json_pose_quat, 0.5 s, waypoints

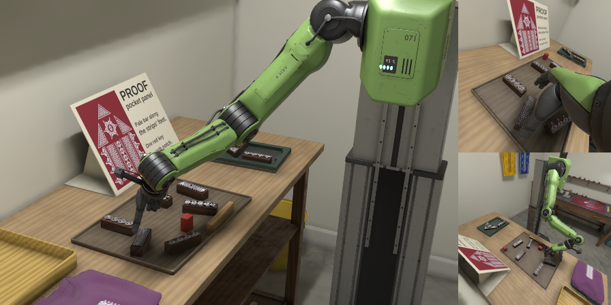R 365 -537 96, 6 -26 -96, -95 -31 3, 96, tips 15 -12 123, 24 105 124, 6 106 125, -10 40 66. Base. Camera 1550 200 854, -85 -36 -39, -40 91 3
{"arm": {"position": [0.365, -0.537, 0.096], "rotation": [0.089, 0.803, -0.580, 0.101], "gripper": 0.096, "thumb": [0.015, -0.012, 0.123], "index": [0.024, 0.105, 0.124], "middle": [0.006, 0.106, 0.125], "ring": [-0.010, 0.040, 0.066]}, "base": [0.000, 0.000, 0.000]}

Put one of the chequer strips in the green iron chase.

{"arm": {"position": [0.361, -0.539, 0.054], "rotation": [0.078, 0.799, -0.590, 0.090], "thumb": [0.014, -0.012, 0.123], "middle": [0.006, 0.105, 0.125]}}
